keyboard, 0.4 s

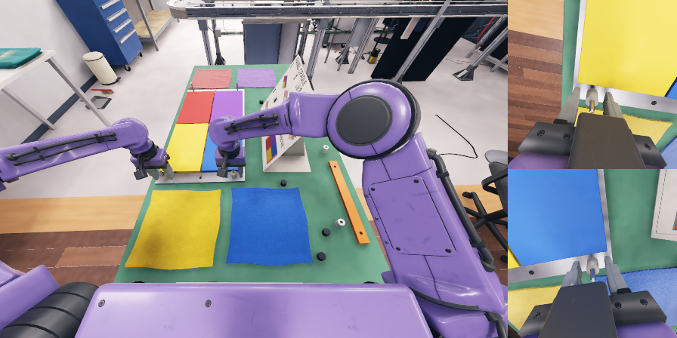R -76 526 357, 0 100 1, 100 0 3, 44. L -335 526 348, 0 100 0, 100 0 3, 44. Base. Head 0 54. Camera 561, 0 81 58, 100 0 0

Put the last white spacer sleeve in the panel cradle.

R> r41 s1 L> r21 s1
